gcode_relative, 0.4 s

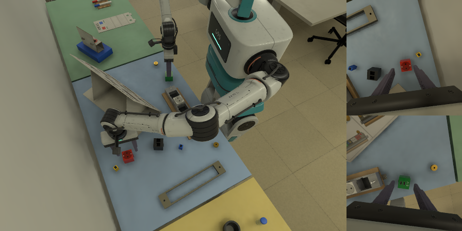R 300 -201 73, 0 0 -100, -20 -98 0, 67. L 591 235 90, -1 0 -100, 100 4 -1, 67. Base. Camera 490 630 947, -14 -51 -85, -97 25 1

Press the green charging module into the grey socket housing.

T2 G91 G1 X4.8 Y1.0 Z-11.1 A0.2 B0.0 C0.6 S66.7
